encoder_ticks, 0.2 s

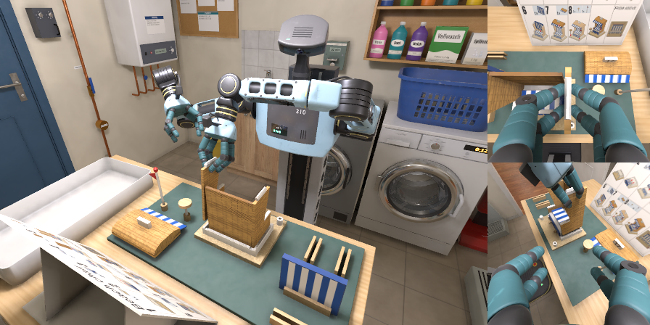R joints 21 66 18 123 -69 92 -109, 402 -252 254, 35 66 -67, 88 -47 0, 68, tips 19 -42 131, 19 42 131, -19 42 131, -19 -42 131. L joints 120 1 -95 83 -91 84 -8, 502 -83 227, 51 0 -86, 0 -100 0, 1, tips 18 8 130, 19 -10 130, -19 -10 131, -19 8 131. Torso joints 635. Base. Camera 996 299 600, -75 -43 -50, -50 87 0
2284,2794,2258,3451,1264,3089,805,68,19,-42,131,19,42,131,-19,42,131,-19,-42,131,3408,2065,963,2996,1013,3006,1954,1,18,8,130,19,-10,130,-19,-10,131,-19,8,131,635,0,0,2048

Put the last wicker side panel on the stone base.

2284,2795,2258,3451,1264,3089,805,69,19,-43,131,19,42,131,-19,42,131,-19,-42,131,3396,2068,947,3011,1006,3003,1966,0,18,-11,119,19,21,110,-19,22,109,-19,-23,110,635,0,0,2048
